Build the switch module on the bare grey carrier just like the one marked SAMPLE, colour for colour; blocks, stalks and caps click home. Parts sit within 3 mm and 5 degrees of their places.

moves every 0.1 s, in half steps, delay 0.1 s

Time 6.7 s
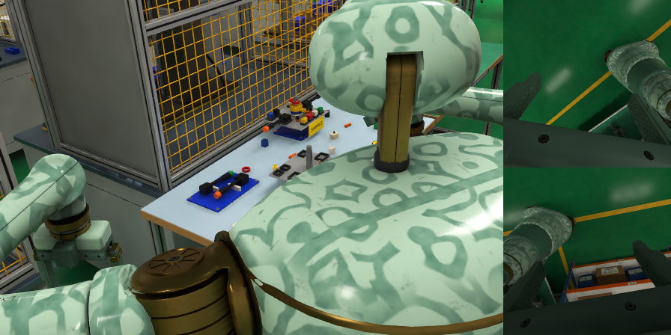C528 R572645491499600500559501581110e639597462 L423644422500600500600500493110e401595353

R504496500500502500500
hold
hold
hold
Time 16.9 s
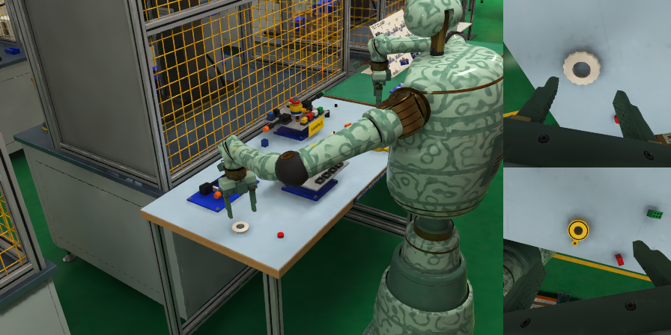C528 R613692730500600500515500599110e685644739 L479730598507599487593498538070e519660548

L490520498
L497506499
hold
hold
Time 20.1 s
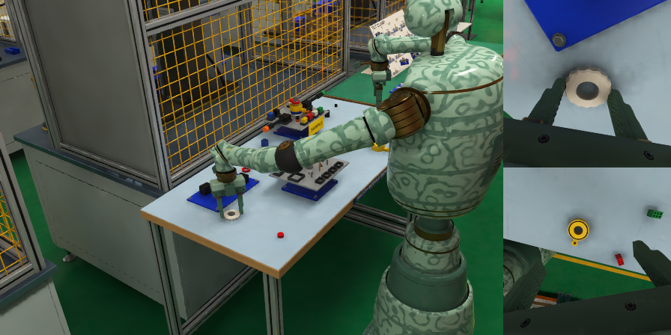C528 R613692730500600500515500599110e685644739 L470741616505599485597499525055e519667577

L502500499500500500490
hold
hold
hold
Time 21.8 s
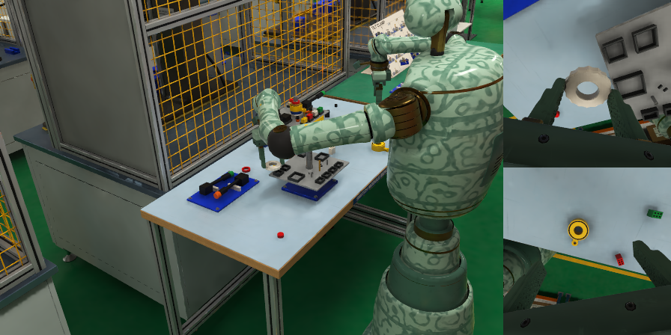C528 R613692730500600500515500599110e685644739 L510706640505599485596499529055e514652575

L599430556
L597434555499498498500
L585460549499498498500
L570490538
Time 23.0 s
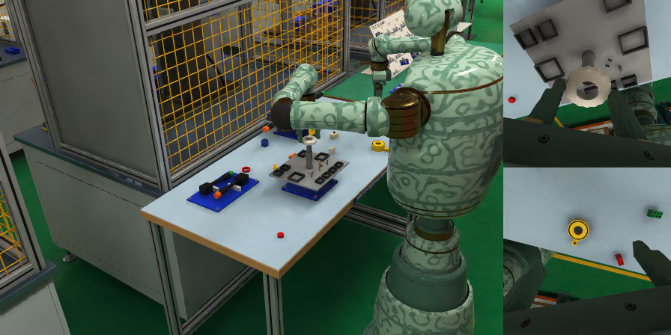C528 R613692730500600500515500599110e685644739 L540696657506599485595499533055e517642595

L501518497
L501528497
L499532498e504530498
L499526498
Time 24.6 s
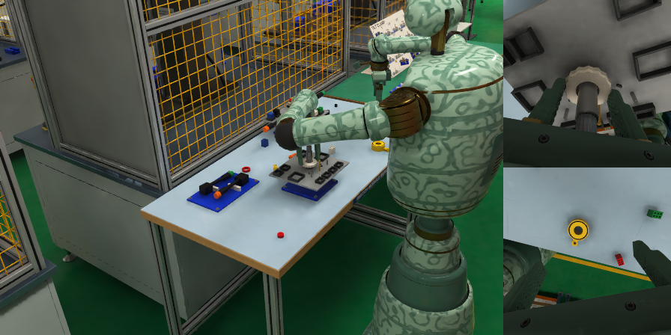C528 R613692730500600500515500599110e685643739 L540718656506599485594499533055e520658594

L500514500
L500514500
L500510500
hold
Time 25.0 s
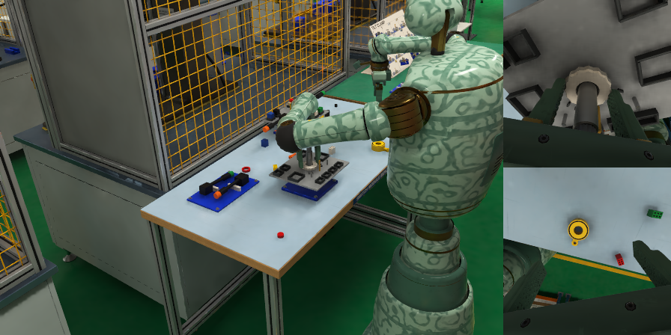C528 R613692730500600500515500599110e685643739 L540721656506599485594499533055e520660594

L500500500
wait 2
L500500500500500500510
L500500500500500500507
hold
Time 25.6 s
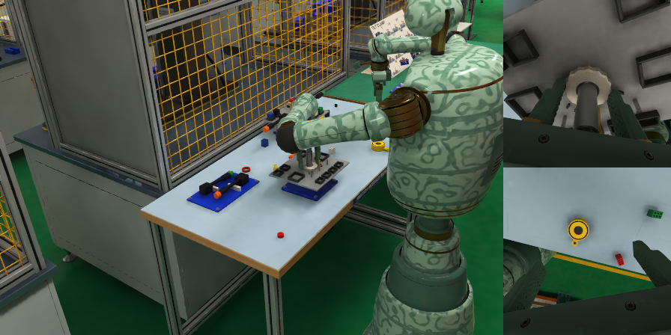C528 R613692730500600500515500599110e685643739 L540721656506599485594499533065e521660594

hold
hold
hold
R509510520500500500460 L500476500
R516522543500500500460 L499450498e491474499
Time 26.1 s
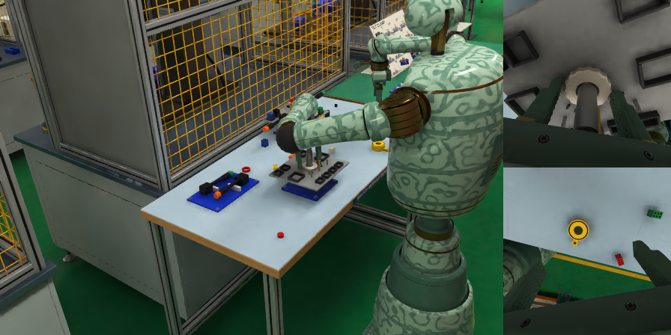C528 R613693731500600500515500599110e685643739 L540721656506599485594499533062e521660594

R525534565500500500460 L498420494e486454497
R532544582 L496406484
R535548594 L481416454503498501500
R537550597 L468440423505496502500
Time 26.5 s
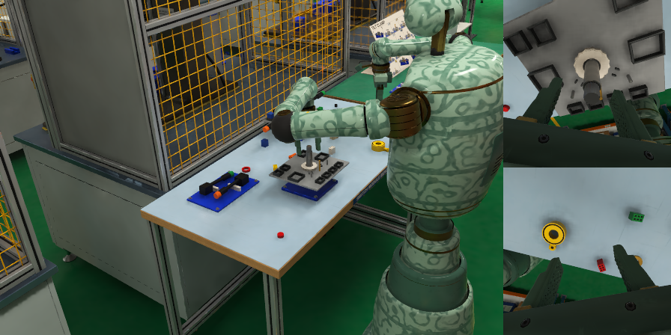C528 R619701746501600500515500599065e690644738 L539704654506599486594499533062e518650593

R537552597503498501500 L456464401505496502500
R537552597 L453480394505496502500
R535552600 L453486392505494502500e497500373
R536552602 L453488392505494502500
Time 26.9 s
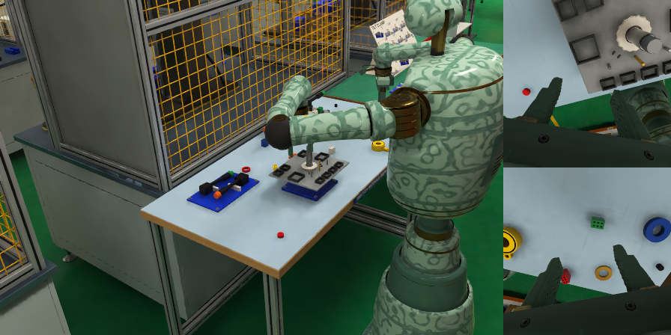C528 R627712768501600500514500599065e692647737 L530697633504600491593499536062e513644570

R537552599 L452488390505496502500
R537550597 L454488391505496502500
R531546589 L459490402505494502500
R525542574 L465492417503496503500
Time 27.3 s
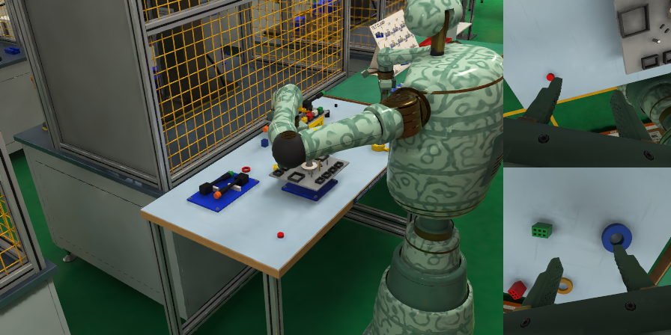C528 R635723789500600499514501599065e685652738 L520694611503600497592499540062e517643543

R516538550504500500500 L472494438503498501500
R509532527 L481496454501498502500
R503518512 L490498476
hold
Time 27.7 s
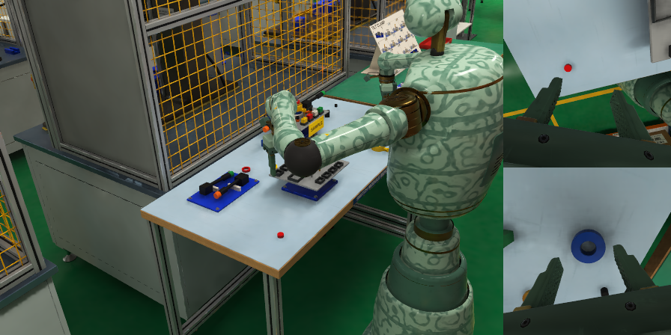C528 R638731797500600500514500599065e677658739 L515693599501600500591499541062e524642528

L499500498
R500500500
R502504499
R499522498
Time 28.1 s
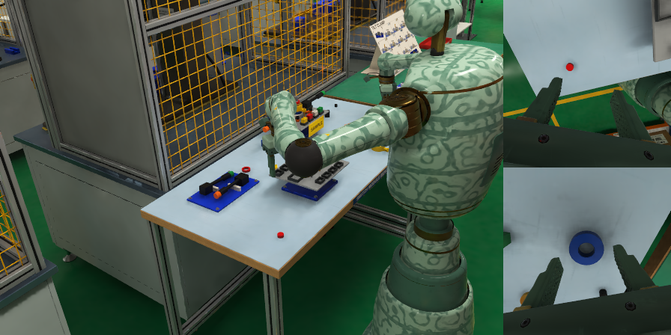C528 R638732798500600501514499599065e676658739 L514693599501600499591499541062e524642527

R499540498
R499540498
R500526500
R500514500
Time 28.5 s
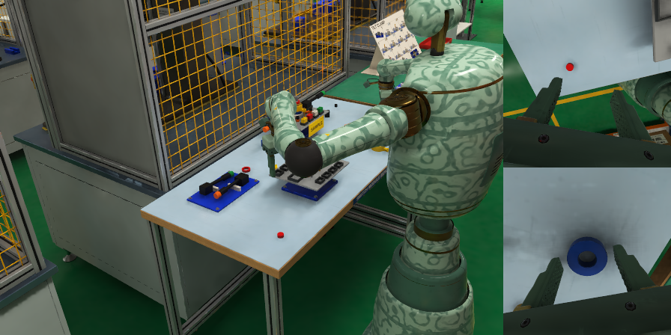C528 R638739798500600500514500599065e674661738 L514693599501600499591499541062e524642527

R502506499
hold
R500500500
hold
R500500500500500500460
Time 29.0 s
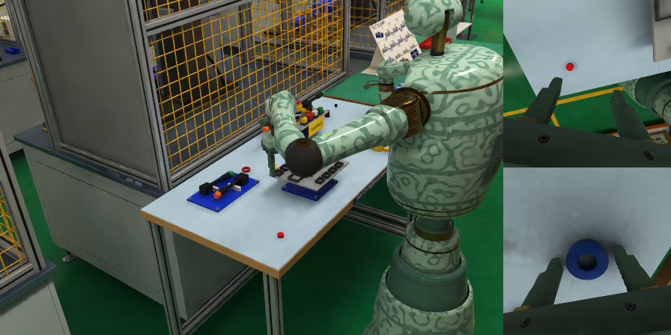C528 R638740798500600501514499599065e673662738 L514693599501600499591499541062e524642527

R500498500500500500460
R500498500500500500460
hold
hold
R499500498500500500490
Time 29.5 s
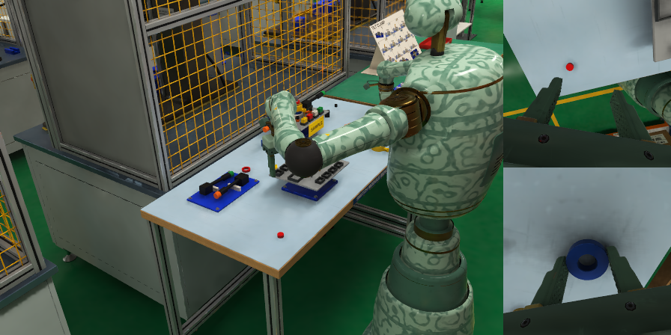C528 R638740798500600501514499599049e672662738 L514693599501600499591499541062e524642527

R499500498500500500490
R502500499500500500490
hold
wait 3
R494476492
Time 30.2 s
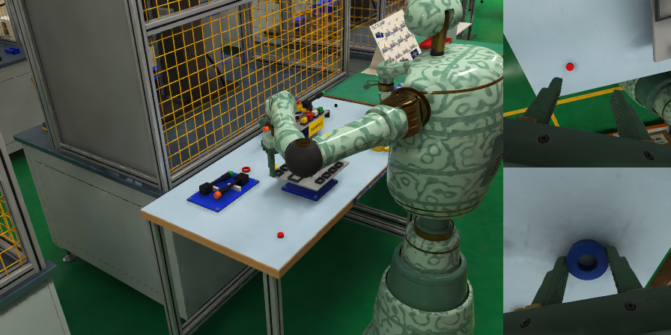C528 R638740798500600500514499599049e672662738 L514693599501600499591499541062e524642527

R484454476
R462450446e544464501 L502498499
R440456414
R428462396
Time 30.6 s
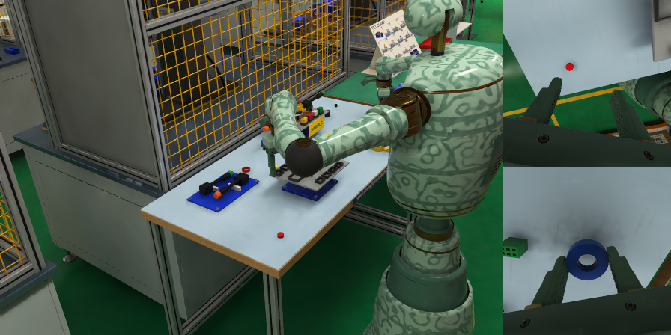C528 R632732790500600502514498599049e679658738 L515693599501600499591499541062e524642527

R427466392
R425468393
R422468392
R423468389
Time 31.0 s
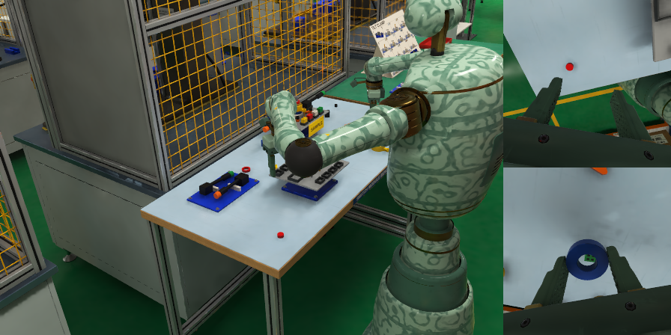C528 R616725768500600502514498599049e682655738 L515693599501600499591499541062e524642527

R424466391
R424466391
R422466392
R422468392
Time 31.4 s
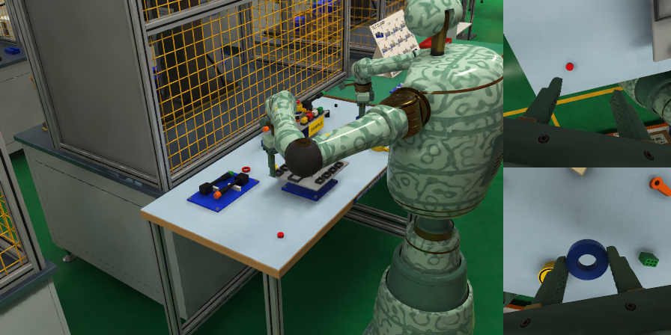C528 R600718744500600502514498599049e673655740 L515693599501600499591499541062e524642527

R425468393
R425466395
R425466395
R425468395
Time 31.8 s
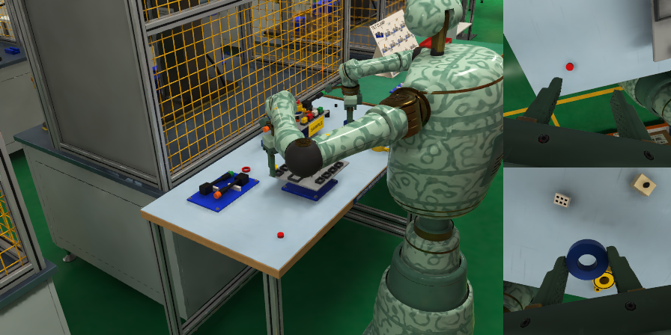C528 R583711722500600502514498599049e656656740 L515693599501600499591499541062e524642527

R425468393
R425468393
R425466395
R425466395
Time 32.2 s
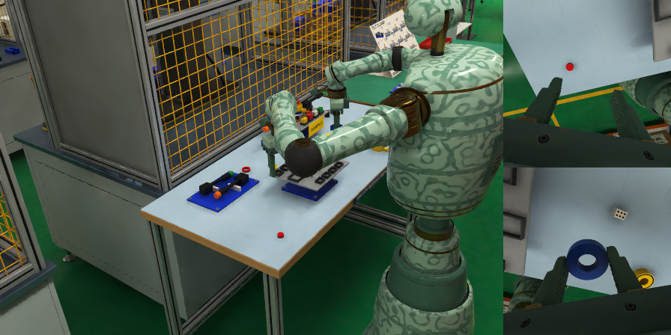C528 R567705698500600501514499599049e632652734 L515693599501600499591499541062e524642527

R425466395
R425468395
R426468396e415482421
R431472403
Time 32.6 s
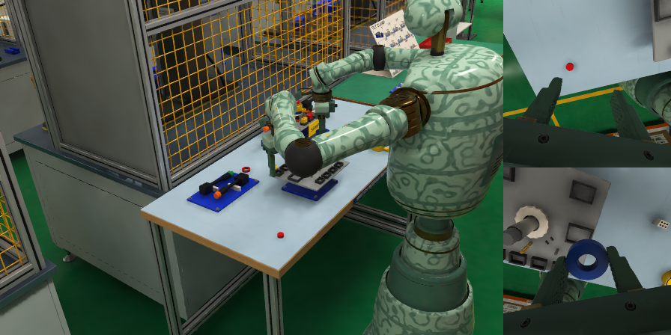C528 R551698675501600501514499599049e610646721 L515693599501600499591499541062e524642527

R440478414
R457492440
R475506465
R488508486
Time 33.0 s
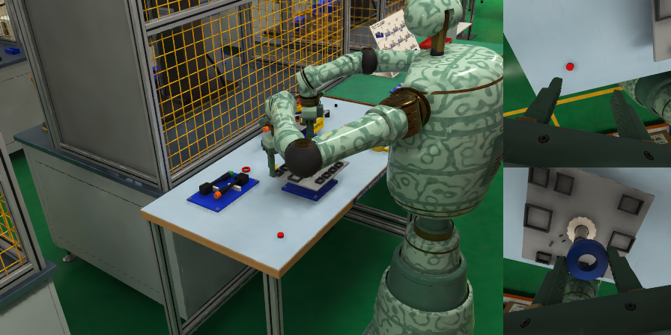C528 R539695659501600501514499599049e597643704 L514693598501600499591499541062e524641527

R497504497499500503500
hold
hold
hold
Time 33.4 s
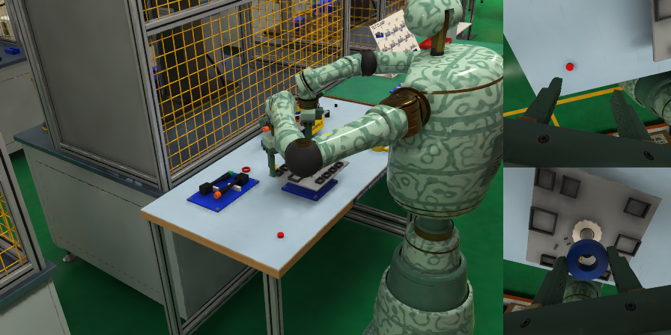C528 R538696658499600501514499599049e596644702 L515693599501600499591499541062e524641527

hold
R500506500
R500516500499500498500
R502526499
R502530499
R500526500
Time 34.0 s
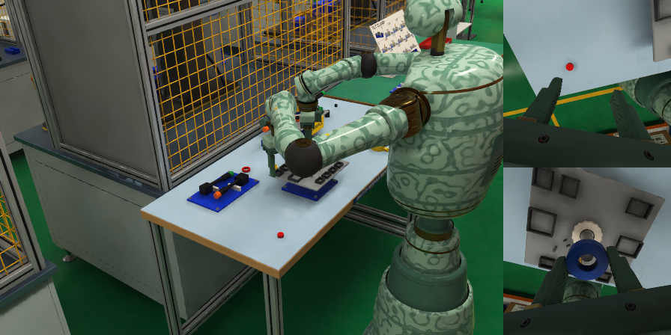C528 R538699658500600500514500599049e596646702 L515693599501600499591499541062e524641527

R500518500
R502514499
R502512499
R500518500
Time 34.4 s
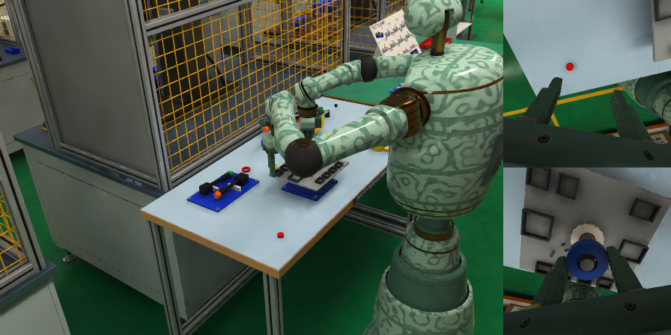C528 R538704658500600500514500599049e596649701 L515693599501600499591499541062e524641527

R500528500
R502540499
R500546500
R500542500
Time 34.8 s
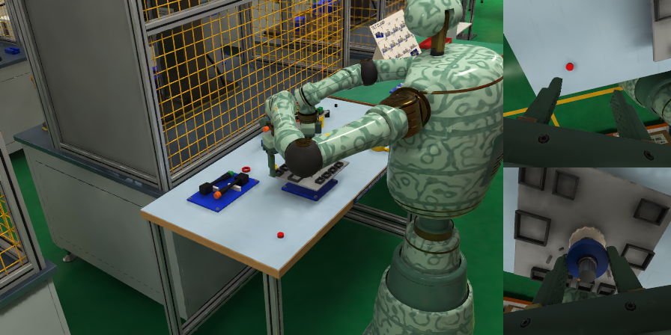C528 R538710658500600500514500599049e596653701 L515693599501600499591499541062e524641527

R502530499
R502520499
R500512500
hold
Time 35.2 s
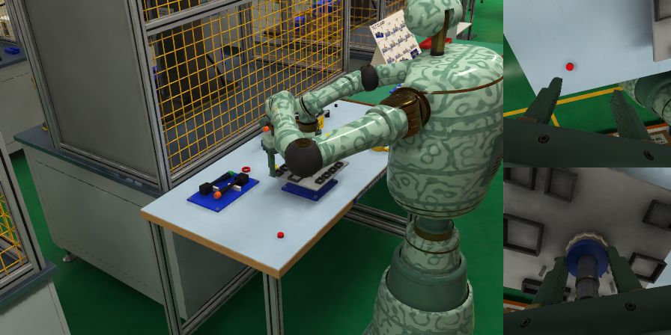C528 R538717658500600500514499599049e597657700 L515693599501600499591499541062e524641527

hold
hold
R500500500500500500515
hold
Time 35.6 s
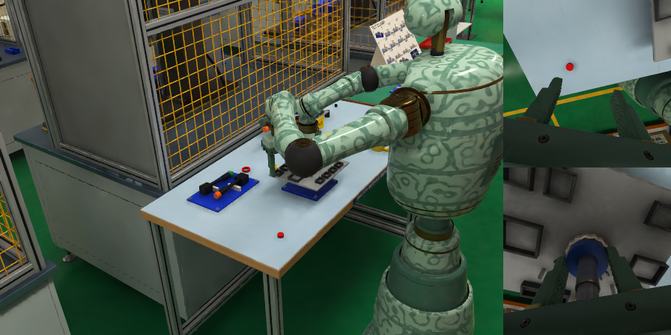C528 R538718658500600500514500599049e597658699 L515693599501600499591499541062e524641527

hold
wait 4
R502472499
R502442499e497472508
R500410500
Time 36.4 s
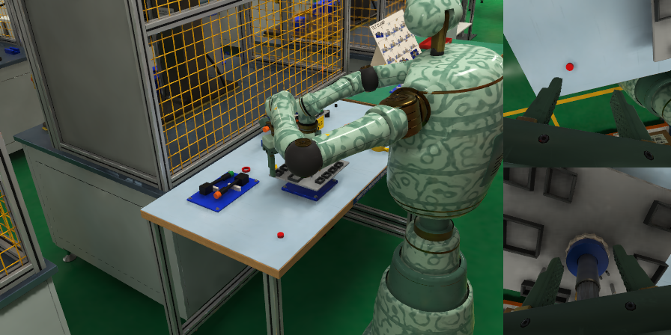C528 R538716658500600500514500599064e597657700 L515693599501600499591499541062e524642527

R506396504
R529414523
R554452547499500498504
R575494566
